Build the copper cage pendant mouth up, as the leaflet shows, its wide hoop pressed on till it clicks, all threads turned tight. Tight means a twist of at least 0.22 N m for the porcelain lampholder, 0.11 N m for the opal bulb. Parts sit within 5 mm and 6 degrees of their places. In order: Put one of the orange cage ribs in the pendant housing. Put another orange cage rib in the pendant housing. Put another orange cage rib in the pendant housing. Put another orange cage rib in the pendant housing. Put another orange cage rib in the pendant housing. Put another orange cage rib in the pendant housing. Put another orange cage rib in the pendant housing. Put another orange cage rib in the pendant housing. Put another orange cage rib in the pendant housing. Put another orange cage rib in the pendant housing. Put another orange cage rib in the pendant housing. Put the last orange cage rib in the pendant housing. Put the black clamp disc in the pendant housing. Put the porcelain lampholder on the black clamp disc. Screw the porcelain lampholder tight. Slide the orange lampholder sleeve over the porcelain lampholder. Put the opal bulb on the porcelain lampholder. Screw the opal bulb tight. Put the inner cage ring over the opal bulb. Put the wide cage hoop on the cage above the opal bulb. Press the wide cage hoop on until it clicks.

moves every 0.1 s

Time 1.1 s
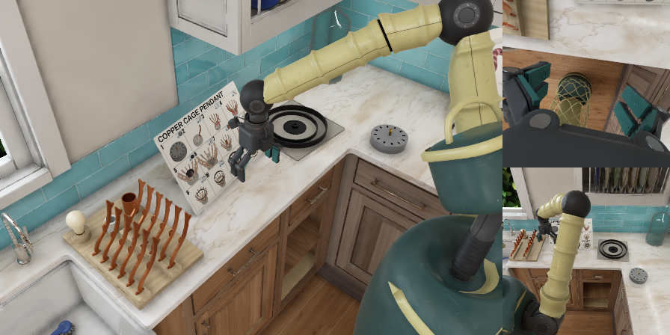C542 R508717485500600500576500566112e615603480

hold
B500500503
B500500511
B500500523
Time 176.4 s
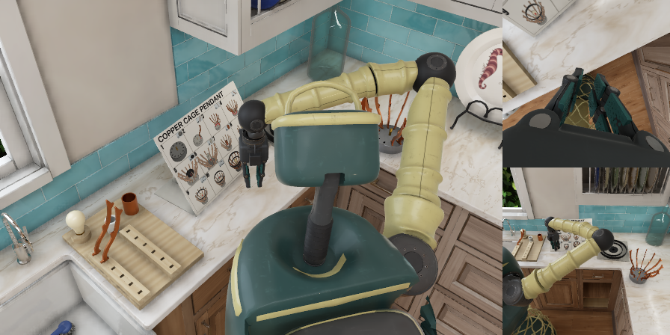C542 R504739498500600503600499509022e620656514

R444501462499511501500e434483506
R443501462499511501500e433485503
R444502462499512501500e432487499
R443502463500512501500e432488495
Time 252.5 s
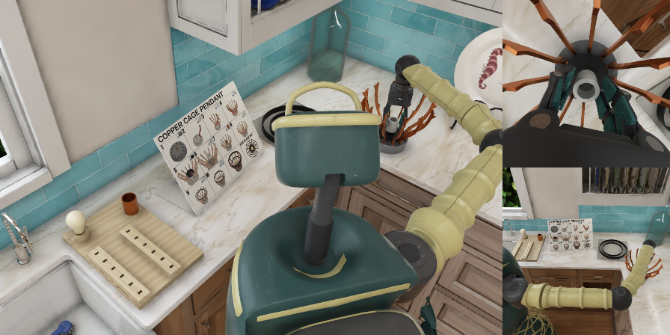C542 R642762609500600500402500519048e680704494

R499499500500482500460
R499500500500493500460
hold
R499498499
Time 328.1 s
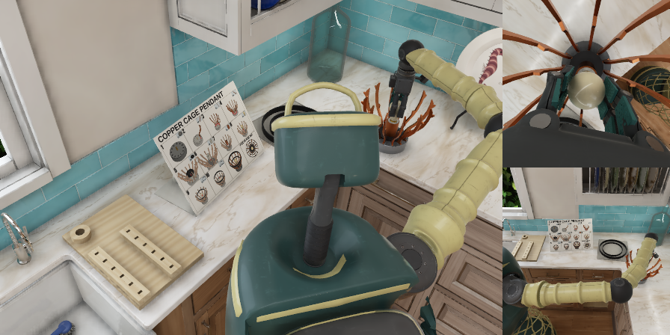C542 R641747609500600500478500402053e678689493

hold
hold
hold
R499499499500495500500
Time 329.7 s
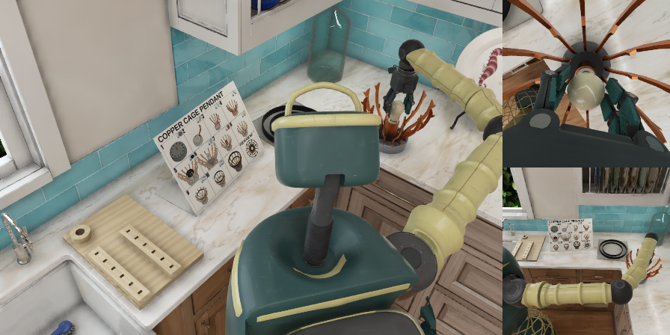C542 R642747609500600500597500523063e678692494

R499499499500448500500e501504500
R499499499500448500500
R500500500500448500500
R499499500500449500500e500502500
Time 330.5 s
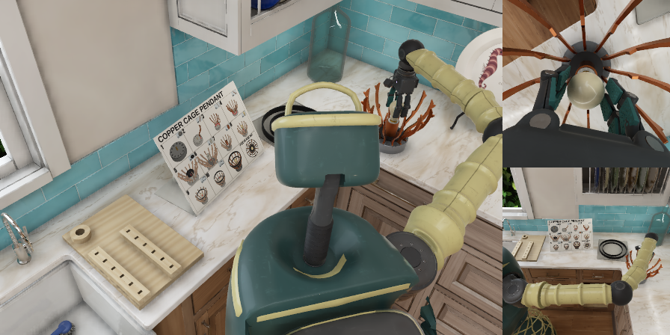C542 R642747609500600500478500597063e678693494

R500499500500449500500
R499499500500449500500e500502500
R499499499500448500500
R499499499500449500500
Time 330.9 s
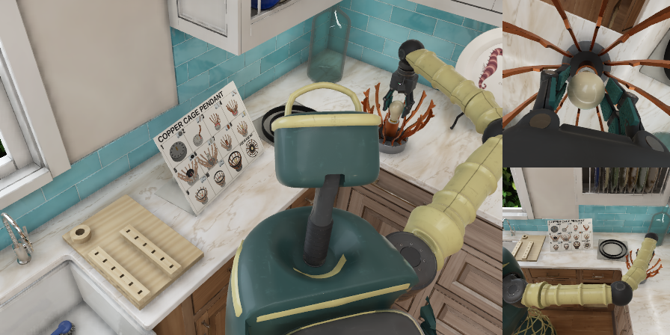C542 R642747609500600500416500554063e678694494

R499499500500454500500e500501500
R499499499500464500500
R499500499500477500486
R499499500500489500500
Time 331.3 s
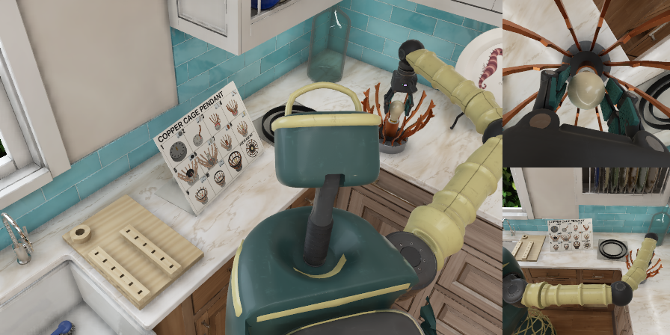C542 R642747609500600500401500510059e678694494

hold
hold
R499499500500505500500
R499499499500515500496e500502501
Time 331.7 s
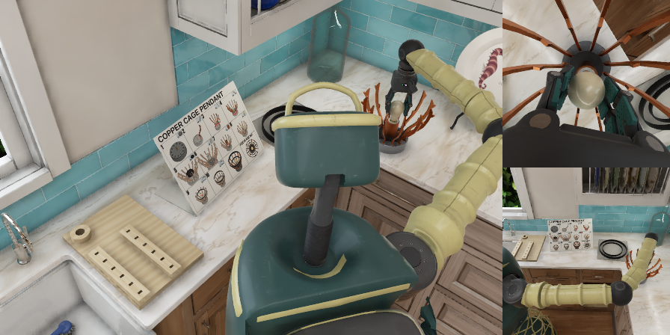C542 R642747609500600500401500515053e678694494

R499499499500527500500
R499499500500539500500
R499499499500547499500e500499499
R499499499500550499500
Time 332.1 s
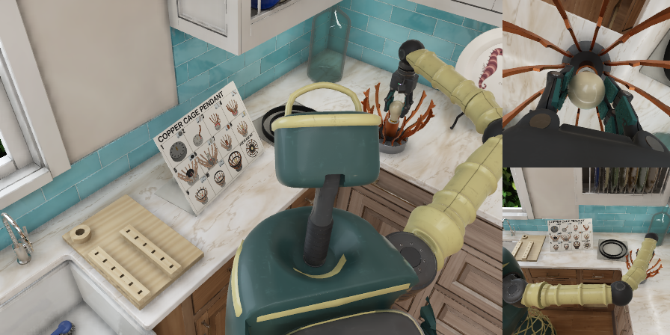C542 R642747609500600500427500569053e678694494

R499499500500550500500e500501500
R499499500500550499500
R499499500500550499500
R499499500500550499500e499498500
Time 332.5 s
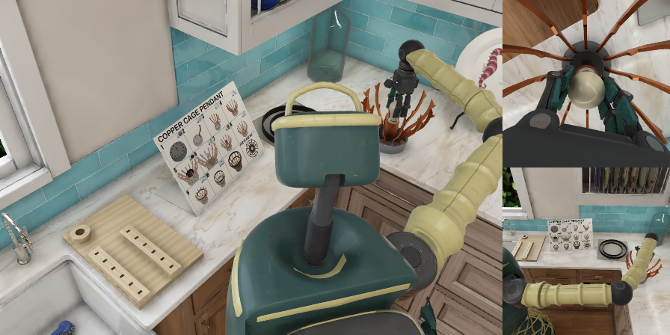C542 R642747609500600500494500600052e678693494

R499499500500550500500
R499499500500550500500
R498499500500551499500e499498500
R498499500500551499500
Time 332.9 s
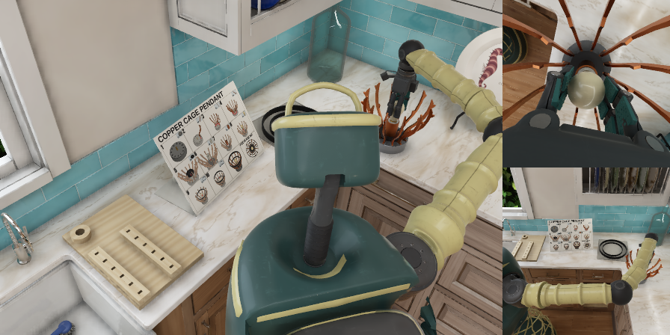C542 R642748608500600500564500576053e678693494

R499499500501550500500e501499499
R499499500501550499500
R499499500500550499500e499498500
R499499500500550499500
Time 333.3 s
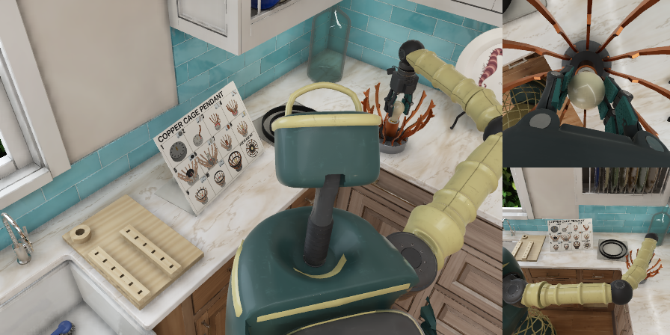C542 R642748608500600500599501512052e678692494

R499499500501550499500e500498500
R499499500501550499500
R499499500500548499500e499499501
R499499500500544499500
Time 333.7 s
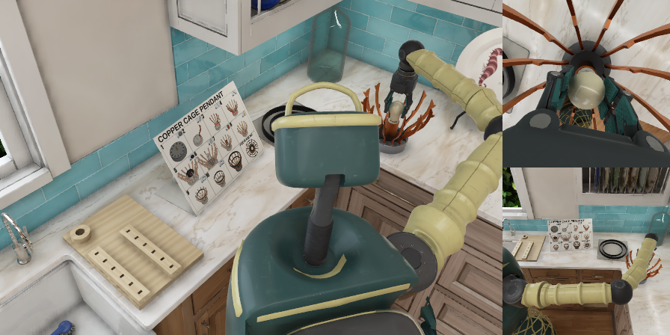C542 R641748608499600500582501442052e678691493

R499499500500539499500
R499499500500533499500e499500501
R499499500500527499500
R499499500499522499500
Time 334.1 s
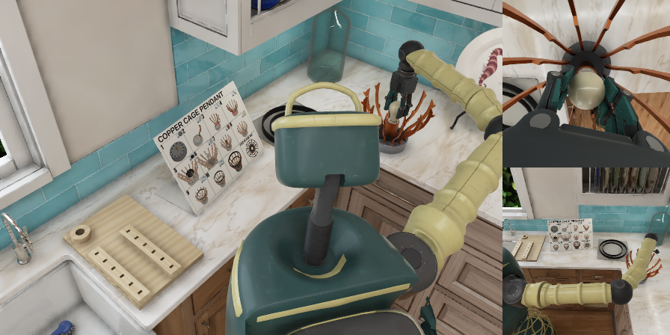C542 R641748609500600501547501412052e678691493

R499499500499518500500
R499499500499514500500
R500499500500510499500
R500499500500507499500
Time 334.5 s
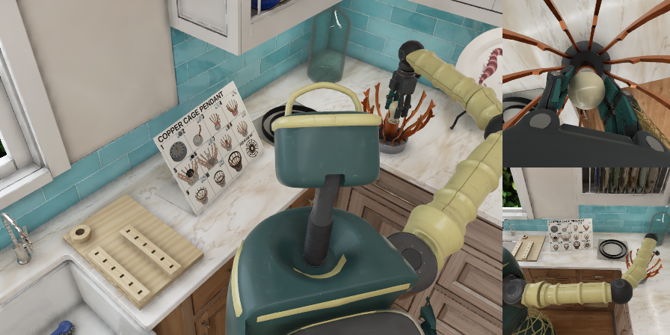C542 R641748609500600501531501405053e678690493

hold
hold
R499499500499500500517
hold
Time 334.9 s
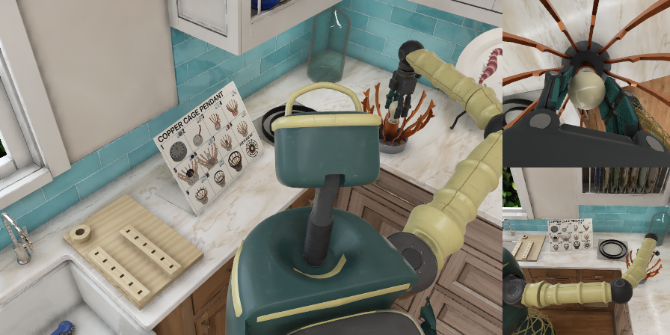C542 R641748609500600500528500404064e678690493

hold
hold
hold
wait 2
R499492499500498500500
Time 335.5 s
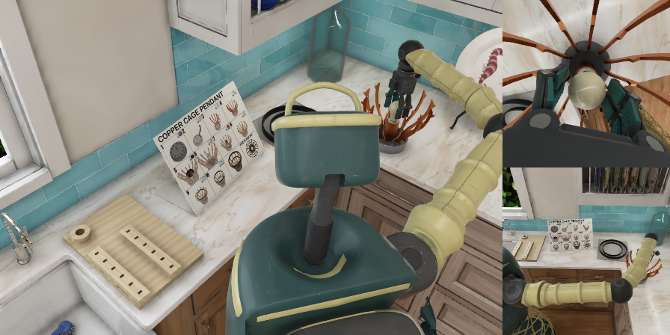C542 R641748609500600500528500404070e677690494

R498485498500496500500
R496475498501492500500
R495468498500487500500e498493500
R492465498500483500500
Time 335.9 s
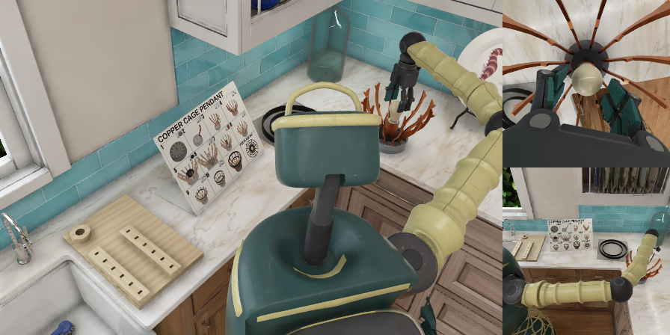C542 R640738608500600500540500408070e677687493

R488467500500479500460
R481469502500469500460
R474472504500460500460e486491510
R468479506500454499474e483494514
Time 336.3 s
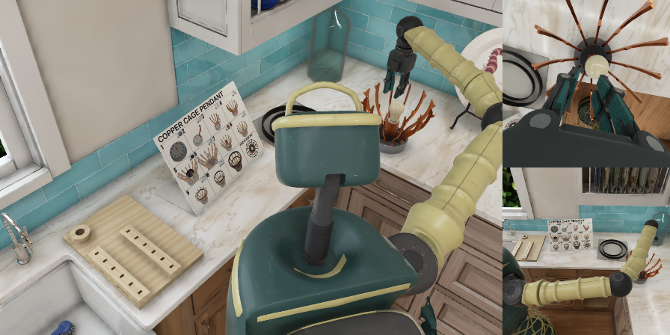C542 R633725609499600500576501435027e673682496

R466487509500450499500e480495516
R464493511499448500500e478497517
R464499511499448500500e478499517
R465505512500448500500e479501516
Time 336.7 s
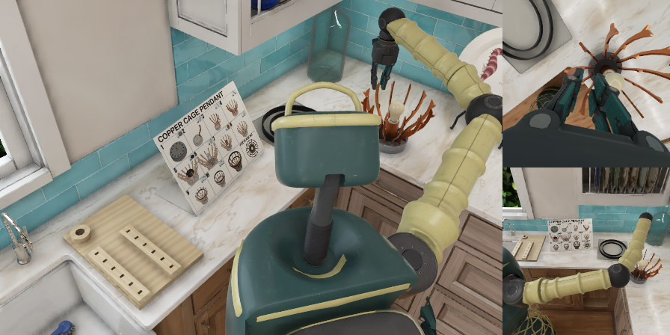C542 R620721612500600500600500496021e664681503

R466508512500448500500e479503516
R467512512500448500500e480505515
R468515512500448501500e480507516
R470520512500449501500e481510515
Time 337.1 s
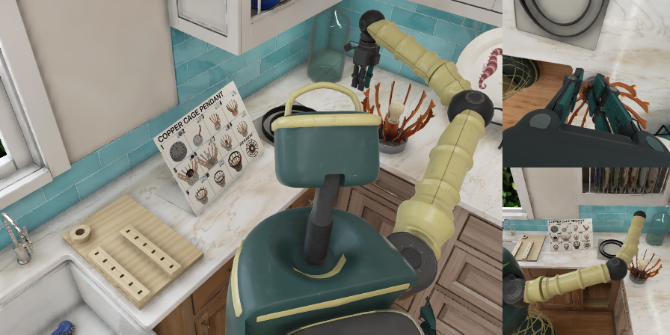C542 R604727618500600499567500574021e654683510

R471522512500449500500e481511514
R473525512501448500500e482512514
R474527511501448500500e483513513
R476529511500448500500e482515512
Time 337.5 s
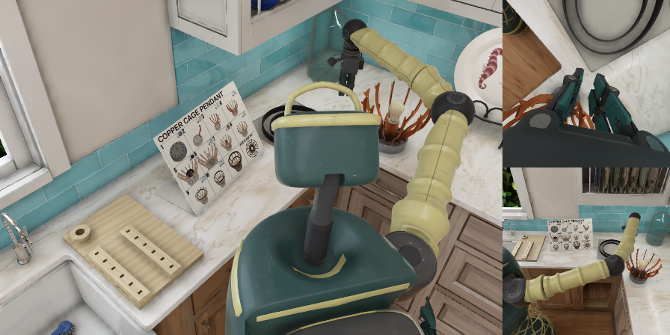C542 R592738623500600500496500600021e646688516

R477531511500448500500e482516512
R478532511500448501500e483517511
R479533510500448501500e483518511
R479533510500449500500e482517509
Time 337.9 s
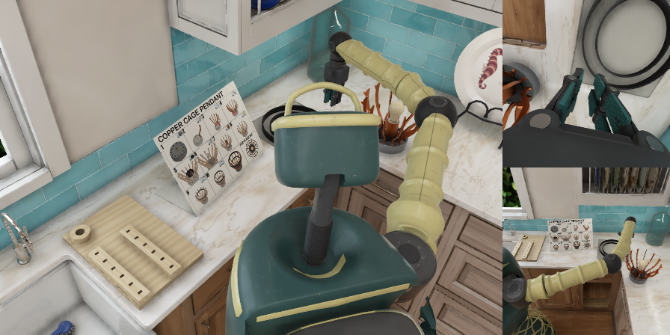C542 R584750627500600499433501575021e637695521

R480534510501450500500e482517510
R482532509501455500500e483519510
R485529508500461500500
R488525506500469501500
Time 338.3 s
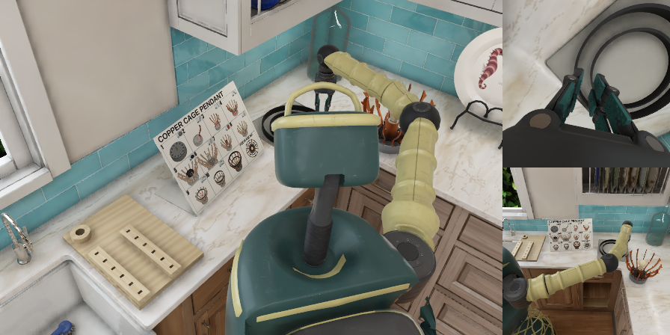C542 R575765632500600500401500513021e629703525

R491521504501477500500
R495516502501486500500
R497512500500493500500
R499507500
